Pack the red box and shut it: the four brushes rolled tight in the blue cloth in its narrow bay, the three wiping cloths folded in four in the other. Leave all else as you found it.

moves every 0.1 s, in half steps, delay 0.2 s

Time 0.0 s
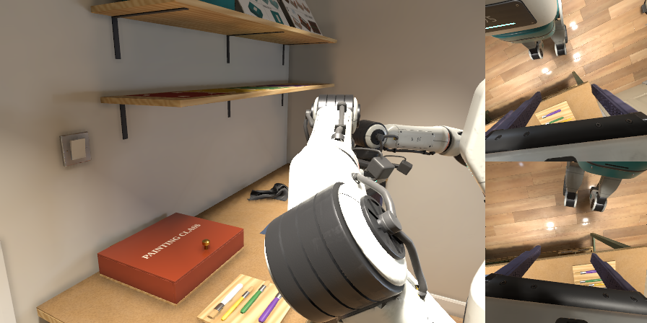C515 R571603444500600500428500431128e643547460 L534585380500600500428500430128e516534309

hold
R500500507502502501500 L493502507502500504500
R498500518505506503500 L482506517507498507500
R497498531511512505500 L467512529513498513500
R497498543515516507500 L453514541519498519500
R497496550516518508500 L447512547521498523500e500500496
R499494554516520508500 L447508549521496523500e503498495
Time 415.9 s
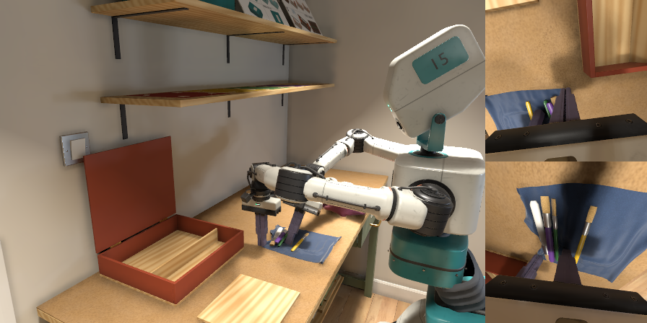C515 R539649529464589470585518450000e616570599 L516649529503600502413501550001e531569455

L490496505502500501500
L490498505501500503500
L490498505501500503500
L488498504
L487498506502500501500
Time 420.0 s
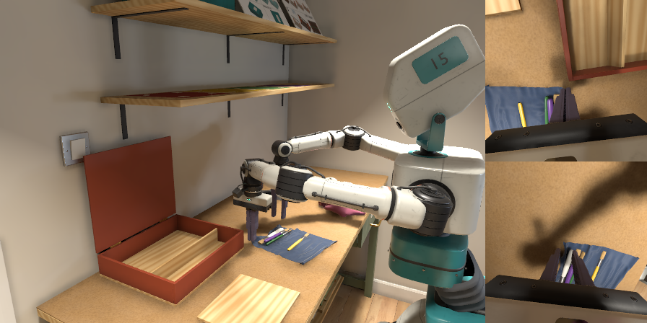C515 R533638566498600495586499450029e608565589 L507646533498600505414496550001e531570459

hold
hold
hold
hold
R502504501
R502508501503500499500
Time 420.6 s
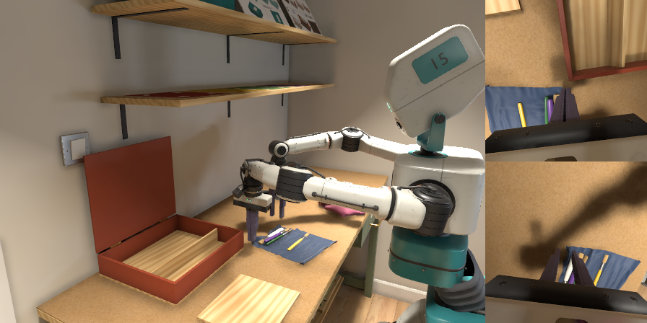C515 R533639568500600496587499450029e606566587 L507646533498600505414496550001e531570459

R503514499e498498496
R502518497501500498500 Le502492501
R502518497501500498500
R505518496502500497500
R505520496
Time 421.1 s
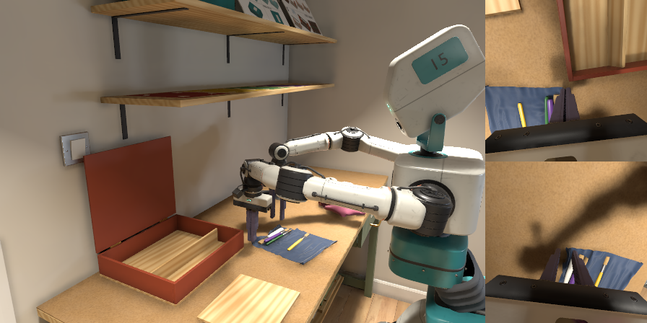C515 R533641568500600498587499450029e606566587 L507646533498600505414496550001e531569459

R504520498503500499500
R502520501
R500518500
R498514499
R500510500
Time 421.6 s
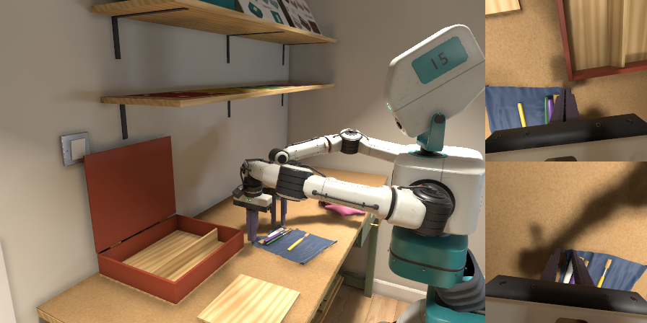C515 R534647567502600500587498450029e605568586 L507646533498600505414496550001e532569459

hold
hold
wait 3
R500502500
R500504500
R500504500
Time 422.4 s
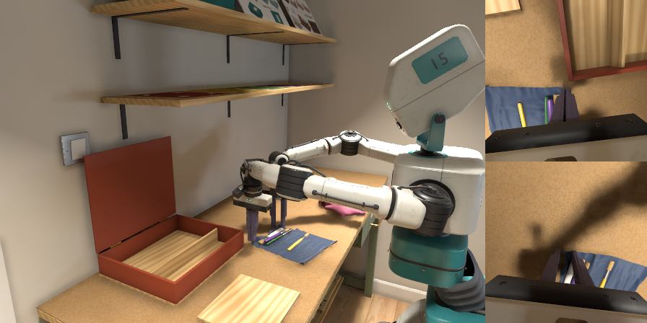C515 R534649567501600500587499450029e605569586 L507646533498600505414496550001e532569459

R500504500
R500504500
hold
R500502500
R500502500
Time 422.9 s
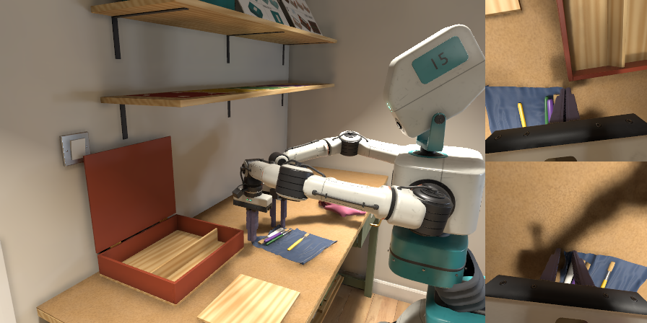C515 R534650567502600500587498450029e605570586 L507646533498600505414496550001e532569459

R500502500
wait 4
R500502500500500500494
R501504498
R504504498500500500490
R505504496 L500500500
R504504498500500500491
R504504498
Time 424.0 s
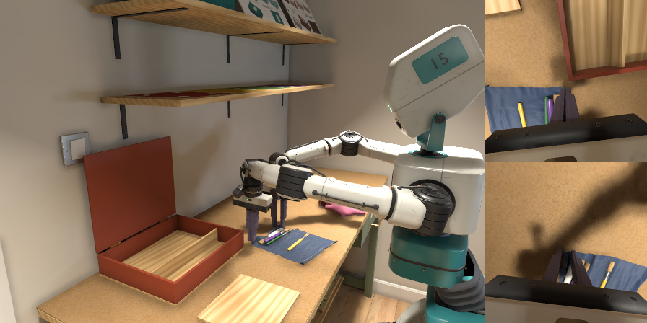C515 R535650567502600499586498450019e605570587 L507646533498600505414496550001e532569459

R504504498500500500495
R505504496
R504504498500500500497
R506506499
R506506499
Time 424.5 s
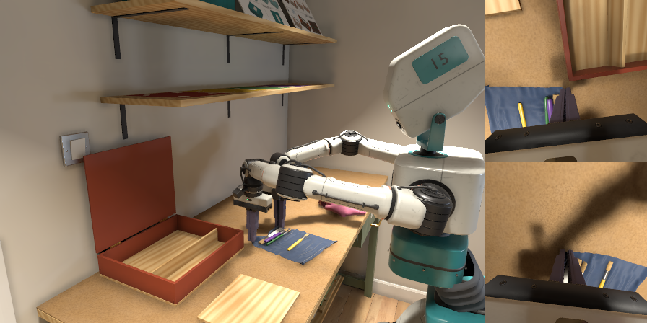C515 R535650566502600500586498450003e605570587 L507646533498600505414496550001e532569459

R507506497
hold
R504508498
hold
R503506499
hold
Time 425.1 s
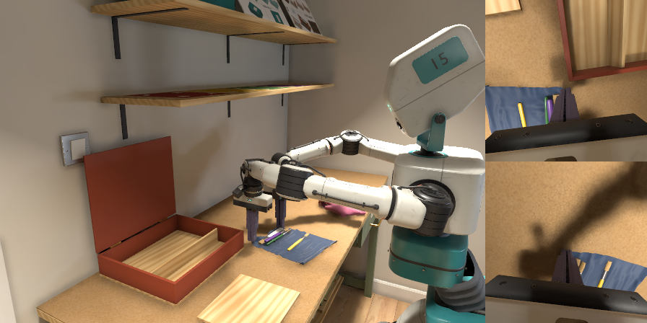C515 R536650566501600500586499450003e606569588 L507646533498600505414496550001e532569459

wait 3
R503502499498500499500 L503498499
R502496501 L504494498498500499500
R498490503497500501500 L506490494498500496500
R495482504498500503500 L509488494
R495478504498500503500 L509486494499500497500
R495478504498500503500 L509486494498500496500
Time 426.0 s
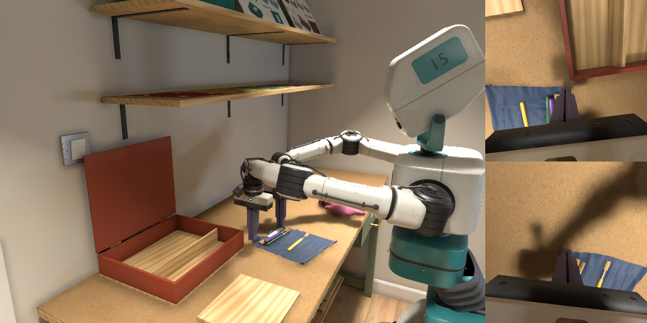C515 R536649566501600498586498450003e606569588 L508645532500600504414498550001e532568459

R495478504 L506486494
R498478503 L504484498
R498480503 L503484495
R498480503 L503484495
R498480503 L504484498
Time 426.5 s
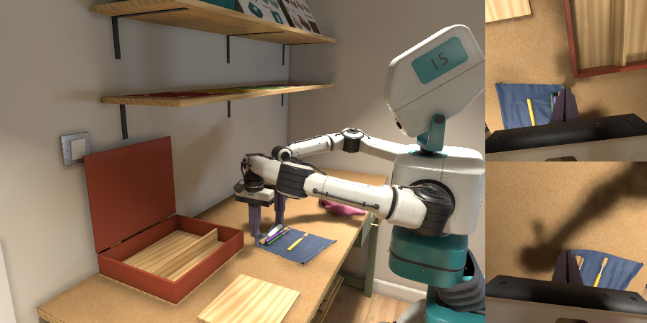C515 R535643567499600497586499450003e608567589 L510641531502600503414500550001e532566457

R498478503 L504482498
R498478503 L504484498
R499480502 L504484498
R499484502 L502488497
R499488502 L501490498
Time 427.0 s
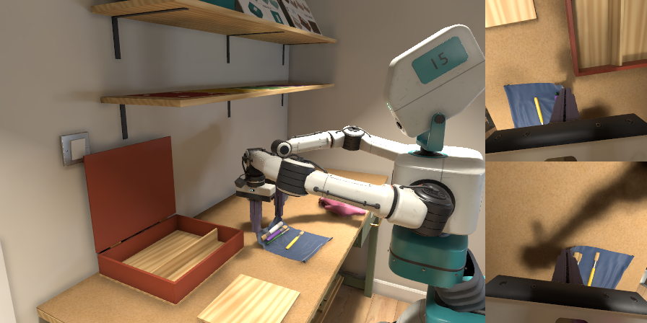C515 R534638568499600497586499450003e608565589 L511636530502600503414500550001e532564456

hold
hold
hold
hold
hold
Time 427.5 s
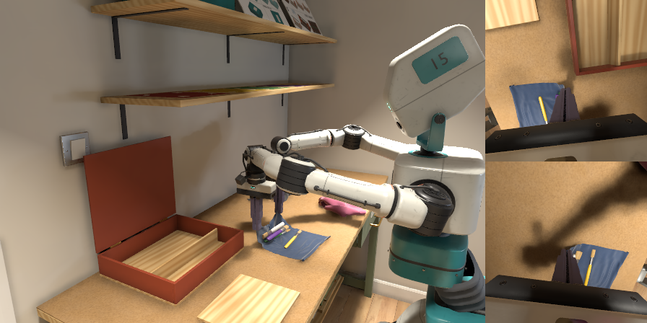C515 R534635568499600497586499450003e608564589 L511634529502600503414500550001e532563456

hold
hold
hold
hold
hold
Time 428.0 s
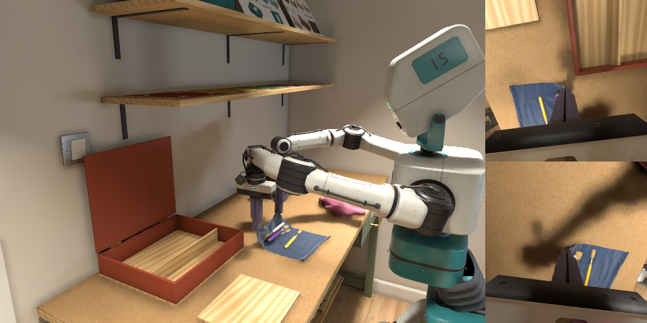C515 R534635568499600497586499450003e608564589 L511634529502600503414500550001e532563456

R500496500 L501496498
R503492499 L504492498
R506486499e506486502 L505488496
R507482500e508484503 L506486494
R507482500499500502500e508486505 L507482493
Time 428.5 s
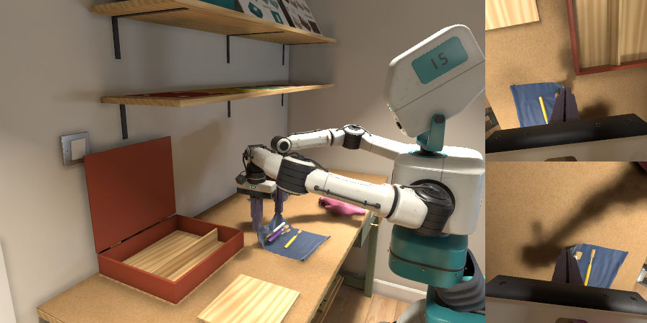C515 R535634568499600497586499450003e608564589 L511633529502600503414500550001e532563455

R507482497 L506482494
R506480499 L508484495
R507482497500498500500 L508484495
R511486498 L510486495500498500500e503484492
R515488495 L513488491
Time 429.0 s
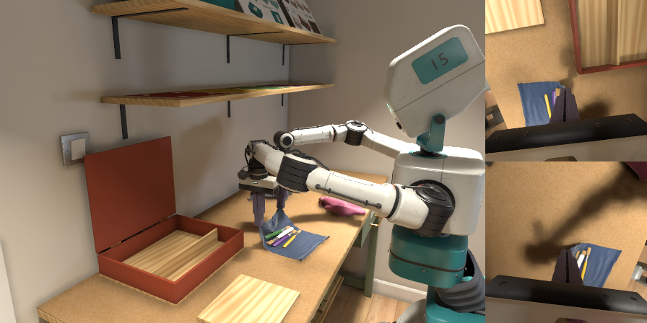C515 R536629568498600497586500450003e610560590 L513629528502600503414500550001e532561453

R515488495 L513488491
R514488492 L513490491
R514488492 L513490494
R513488494 L513488494
R512490496 L510490495
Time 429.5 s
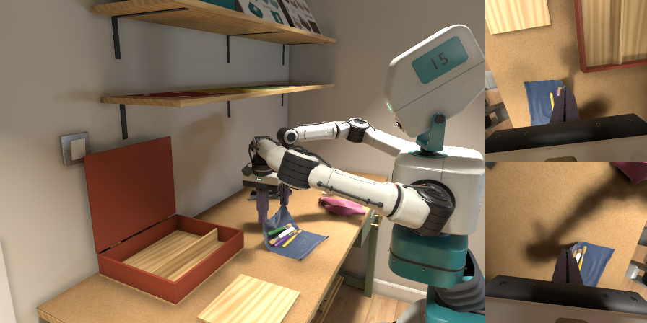C515 R540626567498600497587500450003e613557592 L516626526501600503413500549001e532558450

R509494496 L508494495
R504498498
hold
hold
R500500500 L500500500
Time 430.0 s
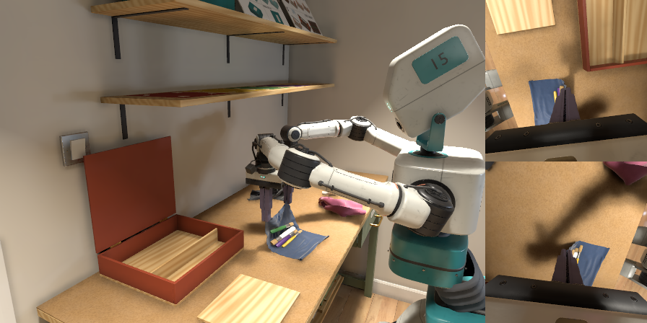C515 R543624566498600497587500450003e615556593 L519624524501600503413500549001e532557449

hold
R504502498 L504502498
R510504495 L509504494
R517506492 L515506491
R521508490 L519508488500502500500
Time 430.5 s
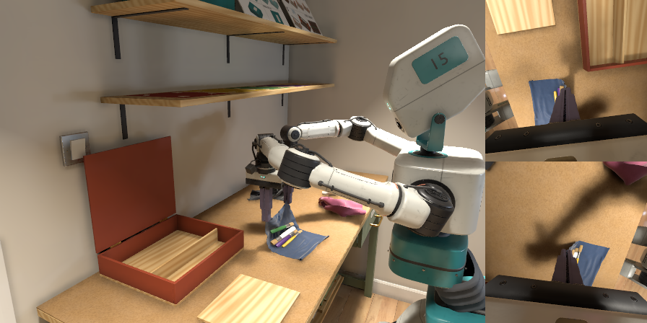C515 R543624565498600497587500450003e615556593 L519624524502600503413500549001e532557448

R522510488 L522510488
R522510488 L522510488
R522510488501502498500 L521510490
R522510488 L519510488
R521514490e510496506 L517514487
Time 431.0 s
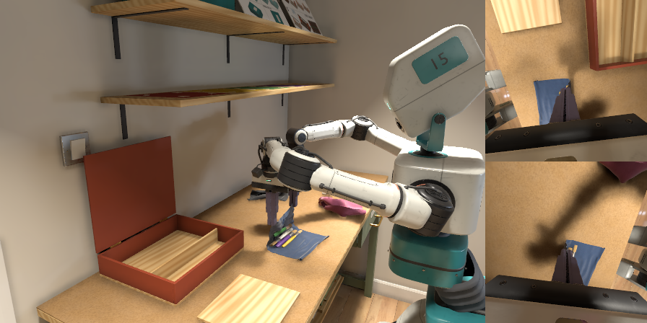C515 R548626562498600497587500450003e618556596 L524626521501600503414500550001e532557444

R518516490e510496506 L518518490e499498490
R518516490 L518518490
R517518492 L515516491
R517520492 L515520491
R515518491 L515518491
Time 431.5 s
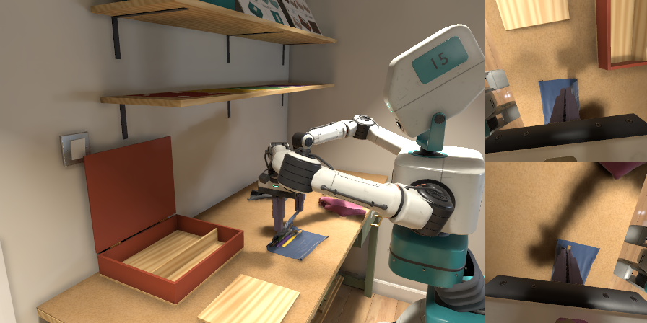C515 R553630559498600497586500450003e620556598 L529630518501600503414500550001e531557441

R513514491 L514514492
R509510494 L509510494
R505506496 L504506498
R503502499
hold
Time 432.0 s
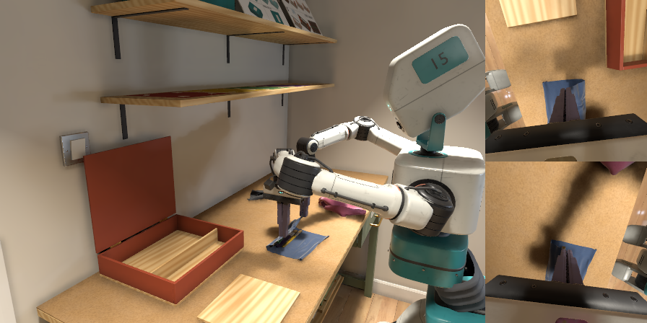C515 R557634557499600497586500450003e621557599 L533634516501600503414500550001e531559439

R500500500
hold
hold
hold
hold
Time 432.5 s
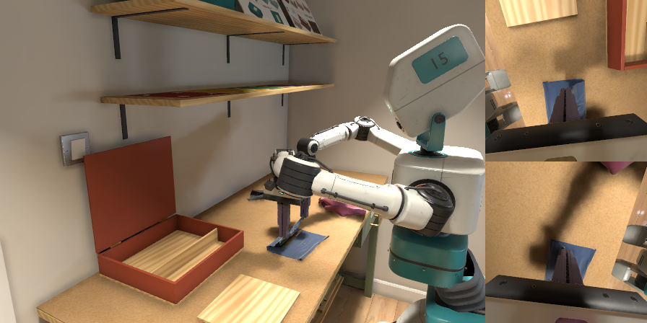C515 R557634557499600497586500450003e621557599 L533634516502600503414500550001e531559439

hold
hold
R501504498 L503504499
R504508498 L504508498
R507514497 L505514496
R507518497499500502500 L508518495
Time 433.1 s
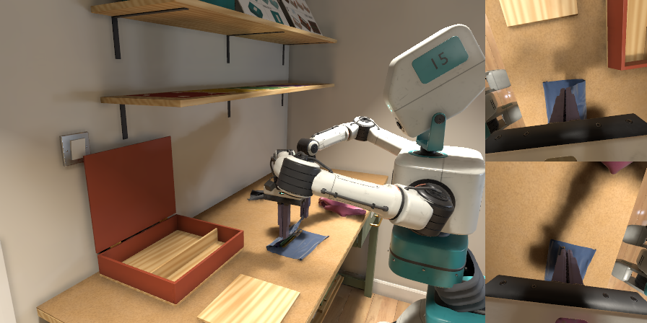C515 R558635557499600497586500450003e621557599 L533635516502600503414500550001e531559439

R508520495 L508520495
R508518495 L508518495
R508518495 L508518495
R507520497 L508520495
R506520499 L505520496
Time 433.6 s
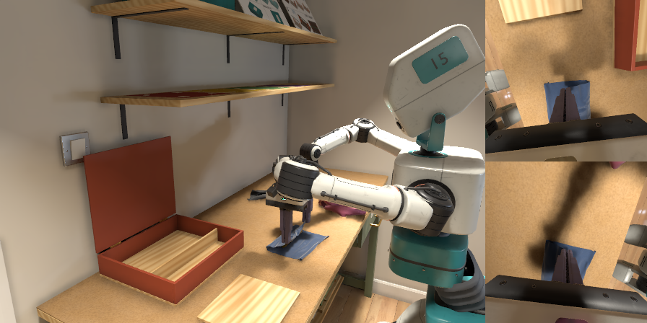C515 R559640556498600497586500450003e621559600 L535640515502600503414500550001e530561439

R503520499e498502499 L504520498
R501520498 L503520499e500504504
R501520498 L500520500e500502504
R500518500 L500516500
R500512500 L500512500
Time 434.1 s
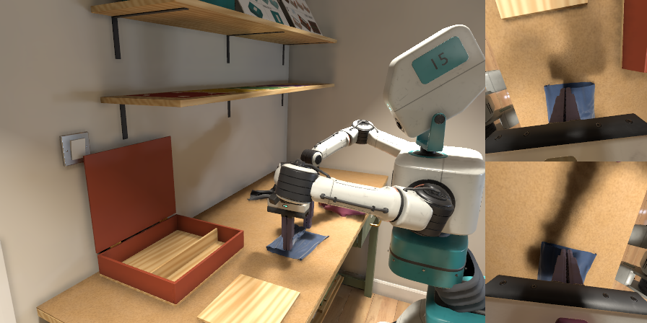C515 R560645555498600497586500450003e621561601 L536645514502600503414500550001e530563439

R500506500 L500506500
hold
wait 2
R499500502 L499500502
R498500503 L496502502
R495502504500498500500 L494504506
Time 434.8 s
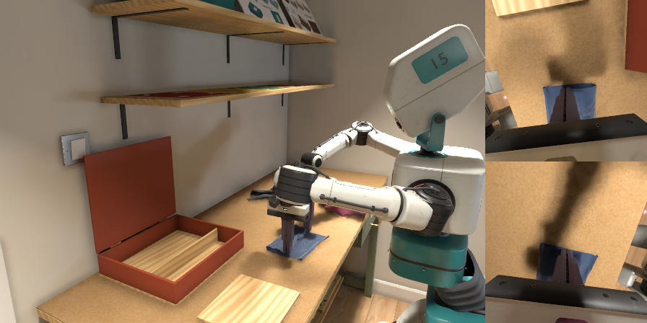C515 R560648555498600497586500450003e621562601 L536647514502600503414500550001e530564439

R494504506 L492504505
R492502505 L492502505
R492502505 L490502505
R492502505 L490502505
R493502507 L491502506
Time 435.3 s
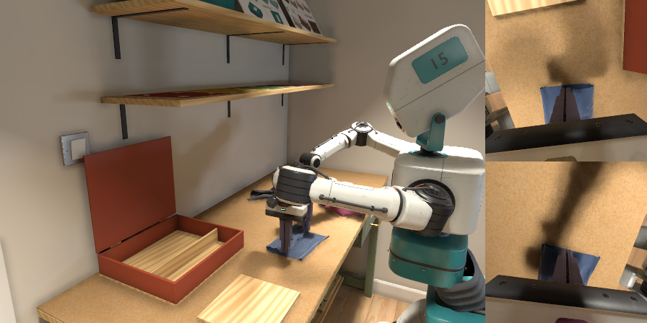C515 R559648556498600497587500450003e620563601 L535648515502600503414500550001e529564440

R494502506 L492500505
L493500503
R497502501
hold
R500502500
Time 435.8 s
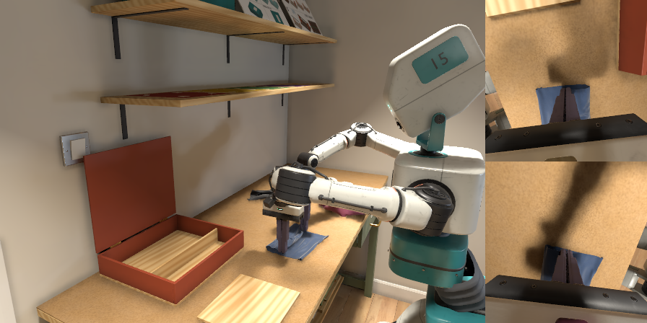C515 R558648558498600497587500450003e620563601 L532648516502600503414500550001e529565441

hold
hold
hold
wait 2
R500502500500500500510 L500500500500498500511
hold
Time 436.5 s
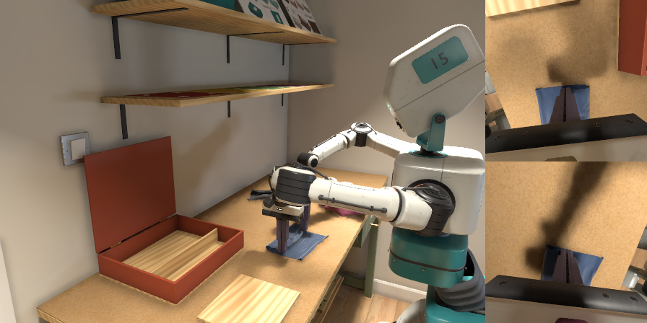C515 R557648558498600497587500450003e620564600 L532648517502600503414500550001e529565441

hold
hold
hold
hold
R500502500500500500506 L500500500500500500506
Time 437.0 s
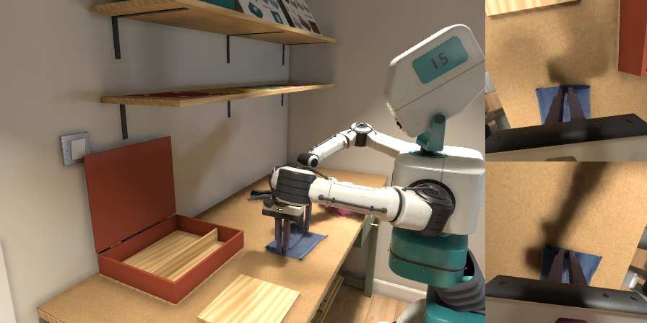C515 R557648558498600497587500450013e620563600 L532648516502600503413500550012e529565441

hold
hold
hold
R500494500 L500494500
R502484501499500497500 L501486498
R503470499 L499474497500502500500
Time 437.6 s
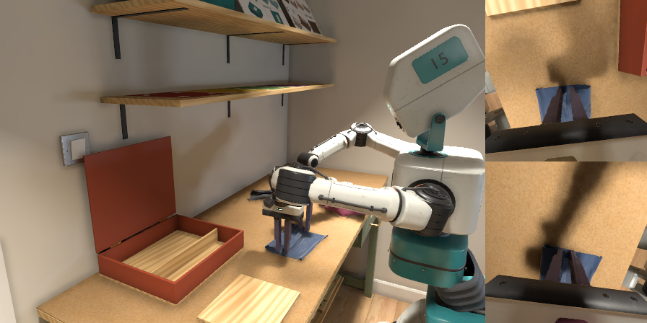C515 R557648558498600497587501450019e620563600 L532648516502600503413500550018e529565441

R504464498501502498503 L500468496500502500503
R511468493 L504470493
R520476487501500498504 L510474492
R526482481e510480499 L517480487498500499500e504482493
R528486478500500500504 L524484484497500501500
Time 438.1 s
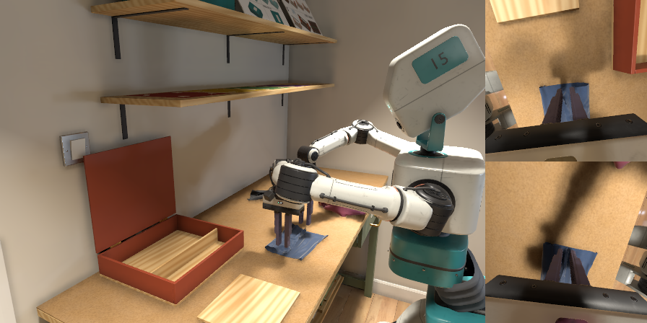C515 R559641557499600497586499450019e621560600 L533642516501600503414500550018e530562439

R531486477503500499500 L527486484
R531488477 L527486484
R529496476 L527494484499500502500
R529506476502500501500 L529504485498500503503
R531510477 L529508485
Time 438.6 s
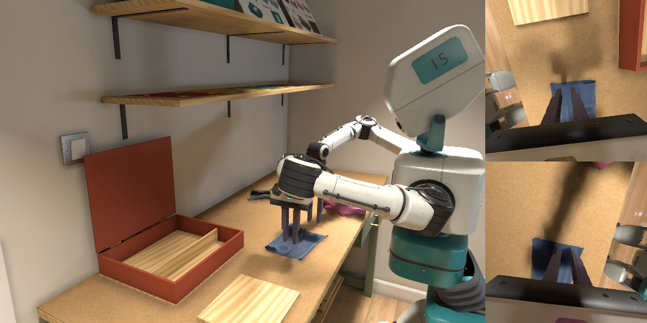C515 R567637551499600499587500450024e623556600 L539637512501600502414500550021e531559436

R531510477503500499500 L527508484499500502500
R525506480 L523508486
R516506486502500501500e499490494 L515506491499500502500
R509504494 L508504495
hold
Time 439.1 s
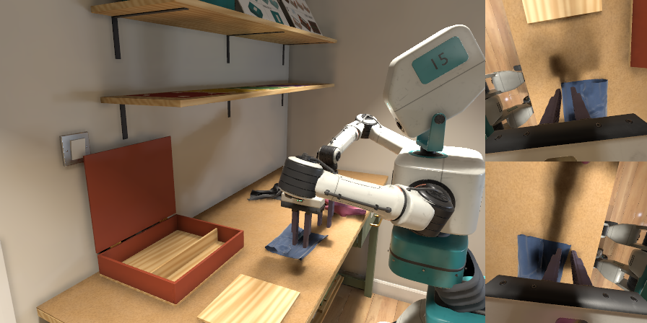C515 R574639545499600501586502450024e623555600 L546639507498600501414498550024e531558434

hold
hold
R500502500 L501504498
R500508500 L501508498
R500514500 L501512498
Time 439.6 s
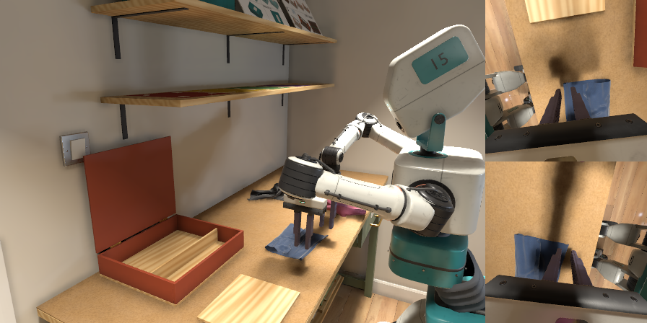C515 R576639544498600501586502450024e623554600 L547639507498600501414498550024e531558434

R500516500 L501516498
R500518500 L503518499
R500520500 L504518498e499502502
R500520500 L501518498
R500518500 L501518498502500501500
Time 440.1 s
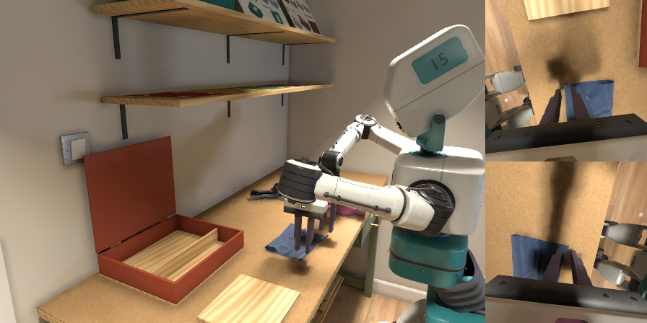C515 R575643544498600501586502450024e622556600 L548643506498600501414498550024e531560434

R500518500 L501520498
R500516500 L500518500
R500514500 L500514500
R500510500 L500510500
L500506500
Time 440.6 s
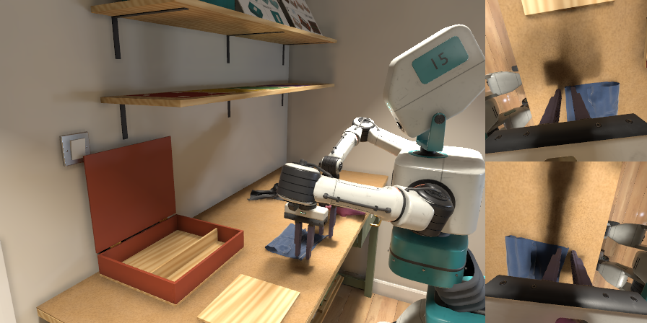C515 R576648544498600501586502450024e621558600 L548648506498600502414497550024e530562435

hold
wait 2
R500502500 L500500500
L500502500
R500502500 L500504500
R500502500 L500504500
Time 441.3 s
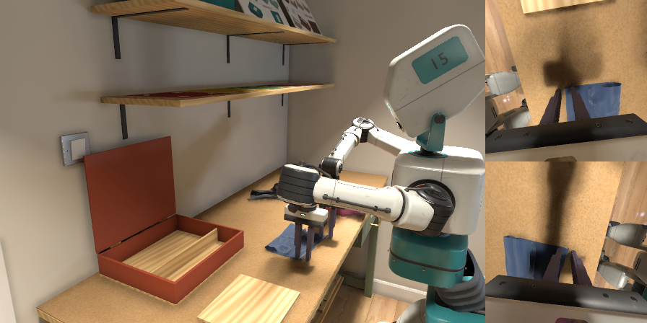C515 R576649544498600501586502450024e621559600 L548649506498600502414497550024e530562435

R500504500 L500504500
L500506500
R500502500 L500506500
R500502500 L500506500
hold
